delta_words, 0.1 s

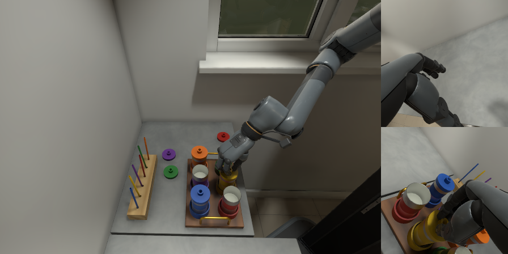R 126 537 368, -1 100 0, -91 -1 -42, 8, tips 16 32 123, 24 55 124, 6 58 124, -13 42 57. L 287 383 -30, 0 100 0, 87 0 49, 96, tips 17 13 122, 29 -106 123, 6 -107 125, -18 -107 121. Base. Camera 686, 0 69 73, 100 1 0

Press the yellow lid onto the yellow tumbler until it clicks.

R right 1 down 6 away 1 tipaway 0 close 8t502513497i499495498m500493498r500500500 L left 4 tipaway 0 B500500500
